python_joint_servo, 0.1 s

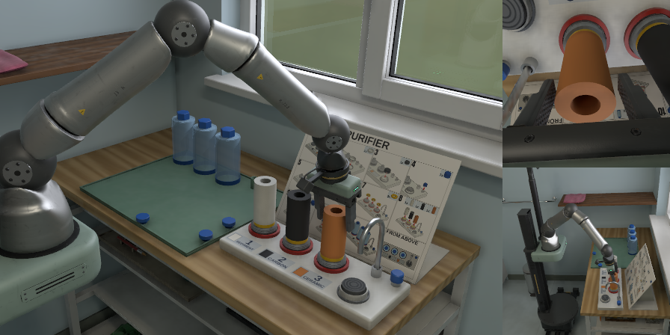R joints 36 46 1 86 11 38 -45, 568 -346 147, 21 0 -98, -2 100 0, 68. Torso joints 574. Base. Camera -341 -938 765, 66 62 -42, 69 -72 2
arm.servo_j([0.631, 0.806, 0.010, 1.503, 0.187, 0.669, -0.778])
arm.gripper.move(0.068)
torso.move(0.574)
base.move(0.000, 0.000, 0.000)

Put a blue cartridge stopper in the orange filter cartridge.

arm.servo_j([0.619, 0.762, -0.003, 1.511, 0.193, 0.704, -0.776])
